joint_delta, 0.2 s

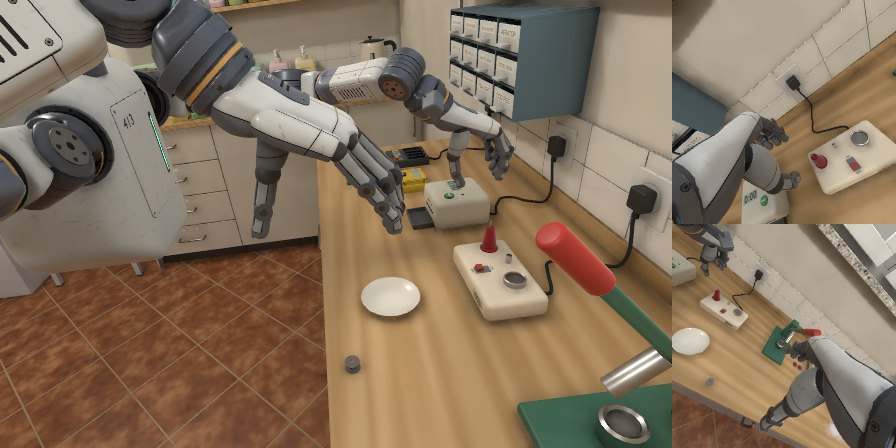R joints 23 101 6 121 -85 78 -147, 375 -315 313, 0 0 -100, 100 0 0, 96, tips 15 -12 123, 21 106 124, 4 106 125, -13 107 122, -28 104 102. L joints 82 5 -72 56 40 -71 51, 640 -6 184, 11 0 -99, -99 0 -11, 50, tips 15 -14 124, 21 -78 125, 4 -80 125, -12 -80 122, -27 -79 109. Torso joints 640. Camera 389 -642 493, -1 87 -50, 99 -6 -12

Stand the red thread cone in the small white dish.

R499500501500501499500500 L474443486396461580505498t500501500i500502500m500501500r500504500l500500500
